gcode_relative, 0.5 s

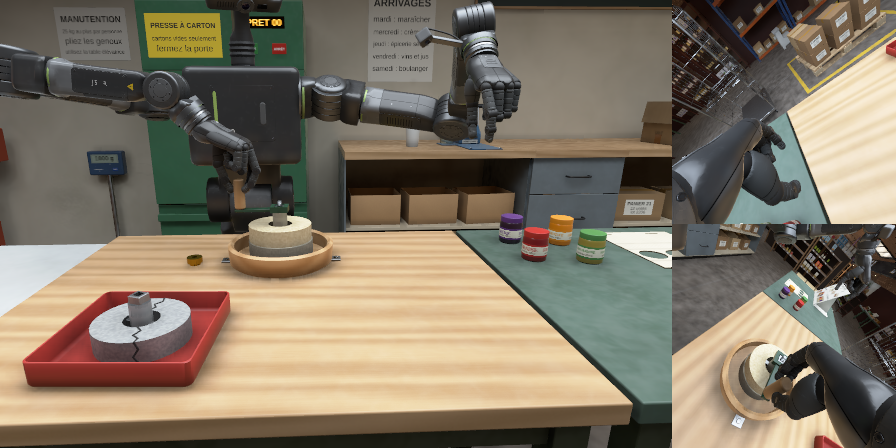R 334 6 162, 1 8 -100, 8 99 8, 16, tips 15 30 125, 24 61 126, 6 61 126, -10 43 56, -22 42 51. L 470 451 272, 0 0 -100, -100 0 0, 33, tips 15 -13 124, 15 -80 125, 6 -43 74, -10 -41 66, -21 -39 60. Camera 1224 105 326, -96 11 -27, 11 99 0

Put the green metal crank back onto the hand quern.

T1 G91 G1 X0.4 Y-0.6 Z11.1 A0.0 B0.0 C0.0 S37.4
T1 M100 (thumb) -0.2 -14.7 0.3
T1 M100 (index) -0.5 13.6 -0.1
T1 M100 (middle) 0.0 13.1 0.1
T1 M100 (ring) 0.2 -1.8 4.1
T1 M100 (little) -0.2 -0.6 2.2
T2 G91 G1 X0.0 Y0.0 Z0.0 A0.0 B0.0 C0.0 S33.8
